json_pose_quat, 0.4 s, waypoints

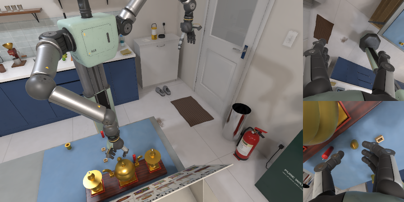R 520 -262 89, 0 0 -100, -83 -56 0, 45, tips 0 -34 145, 23 30 147, 0 29 147, -23 29 147. L 455 472 517, 0 0 -100, 0 -100 0, 126, tips 0 76 145, 23 -74 147, 0 -74 147, -23 -74 147. Base. Camera 1035 -498 906, -54 56 -63, 74 68 -3
{"right": {"position": [0.520, -0.262, 0.089], "rotation": [0.001, 0.884, -0.467, -0.002], "gripper": 0.045, "thumb": [0.000, -0.034, 0.145], "index": [0.023, 0.030, 0.147], "middle": [0.000, 0.029, 0.147], "ring": [-0.023, 0.029, 0.147]}, "left": {"position": [0.455, 0.472, 0.517], "rotation": [0.001, 1.000, 0.000, -0.001], "gripper": 0.126, "thumb": [0.000, 0.076, 0.145], "index": [0.023, -0.074, 0.147], "middle": [0.000, -0.074, 0.147], "ring": [-0.023, -0.074, 0.147]}, "base": [0.000, 0.000, 0.000]}

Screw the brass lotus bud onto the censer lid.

{"right": {"position": [0.520, -0.262, 0.041], "gripper": 0.043, "thumb": [0.000, -0.031, 0.145], "index": [0.023, 0.029, 0.147], "middle": [0.000, 0.030, 0.147], "ring": [-0.023, 0.030, 0.147]}}
